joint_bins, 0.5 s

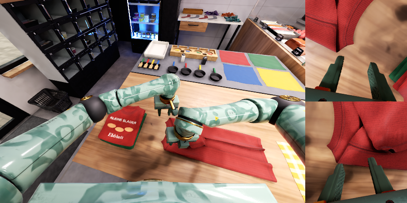R joints 74 34 -94 136 -153 112 61, 288 -106 879, 0 0 -100, 6 -100 0, 40. L joints 69 -1 -75 80 102 -123 -59, 440 -62 877, -2 0 -100, -7 100 0, 41. Torso joints 322. Base. Head 0 52. Camera 148 0 1351, 62 0 -78, 0 -100 0

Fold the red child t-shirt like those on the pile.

126 106 112 112 123 115 204 92 118 93 128 81 97 146 50 96 128 128 128 128 128 128
